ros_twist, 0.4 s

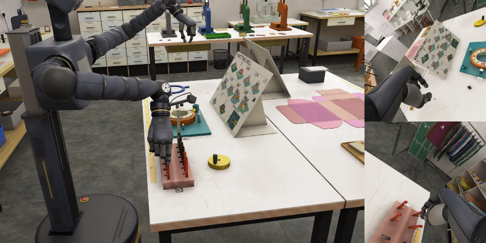R 498 -446 98, 0 -4 -100, 8 -100 4, 0, tips 15 40 124, 16 55 125, 7 44 70, -10 40 61, -21 39 55. L 546 375 317, 0 0 -100, -91 42 0, 5, tips 16 -32 124, 16 -61 125, 6 -44 74, -9 -40 65, -21 -39 59. Base. Camera 597 -1322 629, -5 91 -41, 100 4 -3

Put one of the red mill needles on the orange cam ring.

right_twist: {linear: {x: -0.001, y: 0.001, z: 0.033}, angular: {x: 0.00, y: 0.00, z: 0.00}}
right_gripper: {position: 0.000}
right_thumb: {thumb_x: 0.000, thumb_y: 0.000, thumb_z: 0.000}
right_index: {index_x: 0.000, index_y: 0.000, index_z: 0.000}
right_middle: {middle_x: 0.000, middle_y: 0.000, middle_z: -0.006}
right_ring: {ring_x: 0.000, ring_y: 0.002, ring_z: -0.003}
right_little: {little_x: -0.001, little_y: 0.001, little_z: -0.004}
left_twist: {linear: {x: 0.000, y: 0.000, z: 0.000}, angular: {x: 0.00, y: 0.00, z: 0.00}}
left_gripper: {position: 0.005}
left_thumb: {thumb_x: 0.000, thumb_y: 0.000, thumb_z: 0.000}
left_index: {index_x: 0.000, index_y: 0.000, index_z: 0.000}
left_middle: {middle_x: 0.000, middle_y: 0.000, middle_z: 0.000}
left_ring: {ring_x: 0.000, ring_y: 0.000, ring_z: 0.000}
left_little: {little_x: 0.000, little_y: 0.000, little_z: 0.000}
cmd_vel: {linear: {x: 0.000, y: 0.000}, angular: {z: 0.000}}
